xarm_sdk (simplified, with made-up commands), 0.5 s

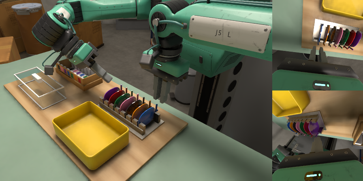R 489 -6 950, -55 43 -71, -6 -87 -49, 0. L 418 162 949, 1 -4 -100, 19 -98 4, 12. Camera 732 488 1267, -48 -68 -56, -82 58 0
right.set_servo_cartesian([489.3, -5.8, 949.7, -145.7, 30.3, 15.2])
right.set_gripper_position(0)
left.set_servo_cartesian([417.7, 161.8, 948.6, 177.5, -0.1, 10.7])
left.set_gripper_position(95)

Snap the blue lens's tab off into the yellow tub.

right.set_servo_cartesian([491.3, -1.7, 946.6, -144.3, 30.9, 15.7])
right.set_gripper_position(4)
left.set_servo_cartesian([418.1, 162.0, 949.0, 177.4, 0.2, 10.6])
